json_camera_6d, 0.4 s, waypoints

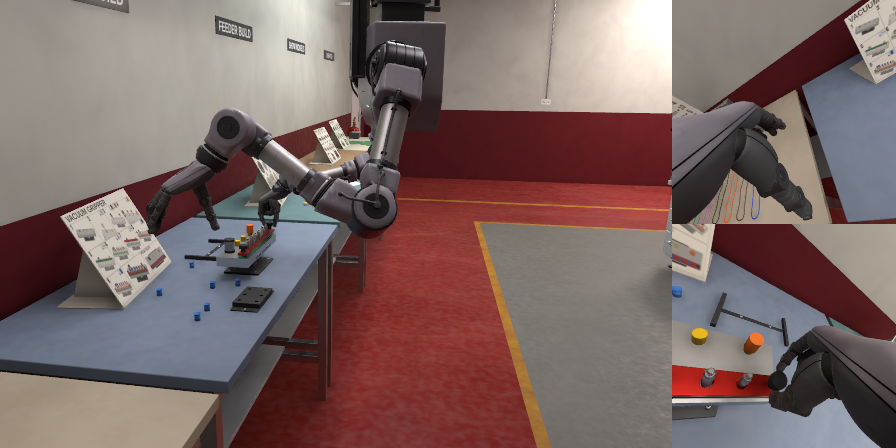R -242 -6 2049, 0 97 25, -80 -15 58, 16, tips 15 24 125, 22 68 126, 5 43 74, -11 40 66, -27 38 60. L -305 3 1135, -1 97 24, 100 -1 9, 96, tips 15 12 123, 26 -105 124, 5 -106 125, -16 -106 122, -40 -102 103. Base. Camera 615, 1 -97 -24
{"right": {"position": [-0.242, -0.006, 2.049], "rotation": [-0.601, 0.200, -0.774, -0.799, -0.151, 0.582], "gripper": 0.016, "thumb": [0.015, 0.024, 0.125], "index": [0.022, 0.068, 0.126], "middle": [0.005, 0.043, 0.074], "ring": [-0.011, 0.040, 0.066], "little": [-0.027, 0.038, 0.060]}, "left": {"position": [-0.305, 0.003, 1.135], "rotation": [-0.088, -0.243, 0.966, 0.996, -0.013, 0.087], "gripper": 0.096, "thumb": [0.015, 0.012, 0.123], "index": [0.026, -0.105, 0.124], "middle": [0.005, -0.106, 0.125], "ring": [-0.016, -0.106, 0.122], "little": [-0.040, -0.102, 0.103]}, "base": [0.000, 0.000, 0.000]}

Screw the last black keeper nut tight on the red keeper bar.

{"right": {"position": [-0.245, -0.007, 2.048], "rotation": [0.139, 0.239, -0.961, -0.990, 0.029, -0.136], "gripper": 0.015, "thumb": [0.015, 0.024, 0.125], "index": [0.022, 0.067, 0.126], "middle": [0.005, 0.043, 0.073], "ring": [-0.011, 0.040, 0.066], "little": [-0.027, 0.038, 0.059]}, "left": {"position": [-0.305, 0.002, 1.134], "rotation": [-0.088, -0.242, 0.966, 0.996, -0.012, 0.088], "gripper": 0.096, "thumb": [0.015, 0.012, 0.123], "index": [0.026, -0.105, 0.124], "middle": [0.005, -0.106, 0.125], "ring": [-0.016, -0.106, 0.122], "little": [-0.040, -0.102, 0.103]}, "base": [0.000, 0.000, 0.000]}
